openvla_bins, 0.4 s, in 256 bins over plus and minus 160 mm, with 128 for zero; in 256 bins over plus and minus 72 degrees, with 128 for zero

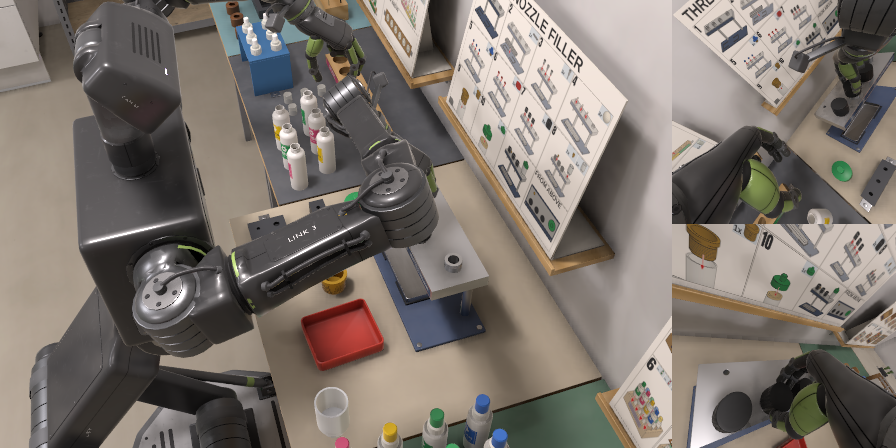R 130 -55 1299, 5 65 76, 92 27 -29, 33, tips 14 22 124, 24 69 125, 6 69 125, -10 43 55, -22 42 51. L -3 -286 1391, 5 67 74, -100 -3 9, 46, tips 16 -16 124, 24 -77 126, 6 -77 125, -10 -40 66, -21 -39 60. Base. Camera 1151, -5 -67 -74

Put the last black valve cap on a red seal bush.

128 128 128 132 186 190 48 129 129 128 128 128 128 128 128 128 128 128 128 128 128 128 128 128 128 128 128 128 122 128 128 128 128 128 128 128 128 128 128 128 128 128 128 128 128 128 128
